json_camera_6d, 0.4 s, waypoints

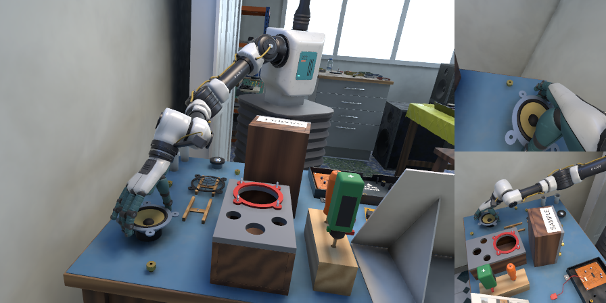R -165 155 702, 8 96 26, -60 26 -75, 96, tips -1 -7 121, 21 120 115, 4 106 125, -13 107 121, -29 118 91. Base. Camera 456, 7 -93 -36
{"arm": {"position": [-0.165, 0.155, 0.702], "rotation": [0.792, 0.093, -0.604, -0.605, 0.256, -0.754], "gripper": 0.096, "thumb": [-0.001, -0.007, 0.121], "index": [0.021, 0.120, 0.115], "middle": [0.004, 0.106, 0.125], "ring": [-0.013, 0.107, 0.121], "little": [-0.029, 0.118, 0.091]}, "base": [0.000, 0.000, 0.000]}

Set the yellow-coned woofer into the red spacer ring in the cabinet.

{"arm": {"position": [-0.165, 0.155, 0.702], "rotation": [0.792, 0.092, -0.603, -0.605, 0.254, -0.755], "gripper": 0.089, "thumb": [0.007, 0.002, 0.122], "index": [0.021, 0.120, 0.115], "middle": [0.004, 0.092, 0.126], "ring": [-0.012, 0.094, 0.122], "little": [-0.028, 0.119, 0.091]}, "base": [0.000, 0.000, 0.001]}
